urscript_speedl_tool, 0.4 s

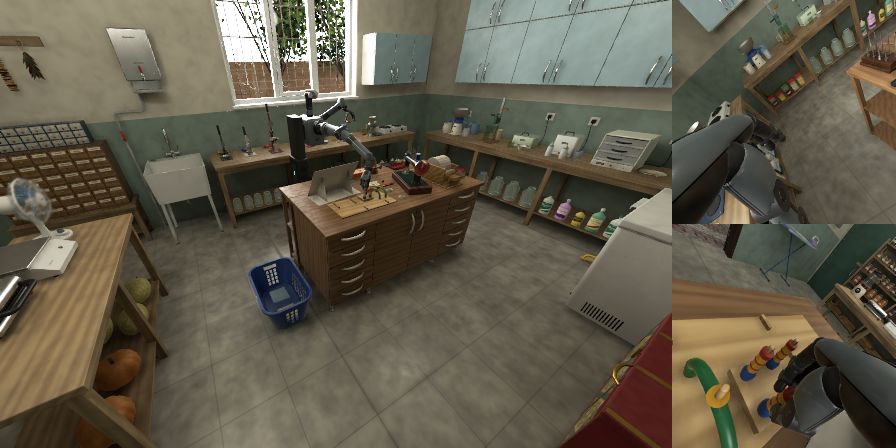R 224 809 1833, 0 100 0, -51 0 -86, 12, tips 17 31 123, 25 61 125, 6 59 125, -13 40 66. L 146 484 2975, 0 100 0, -87 0 -50, 96, tips 17 13 122, 29 -106 123, 6 -107 125, -18 -107 121. Base. Camera 895, -1 53 85, 100 2 0

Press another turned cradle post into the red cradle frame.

speedl(in_tool([0.000, 0.000, 0.000, 0.00, 0.00, 0.00]), a=5) # right
rq_move(237) # right
set_thumb([0.001, 0.007, -0.002]) # right
set_index([-0.001, -0.011, 0.000]) # right
set_middle([0.000, -0.003, -0.002]) # right
set_ring([0.000, 0.000, 0.000]) # right
speedl(in_tool([0.000, 0.000, 0.000, 0.00, 0.00, 0.00]), a=5) # left
rq_move(0) # left
set_thumb([0.000, 0.000, 0.000]) # left
set_index([0.000, 0.000, 0.000]) # left
set_middle([0.000, 0.000, 0.000]) # left
set_ring([0.000, 0.000, 0.000]) # left
set_base([0.000, 0.000, 0.000])
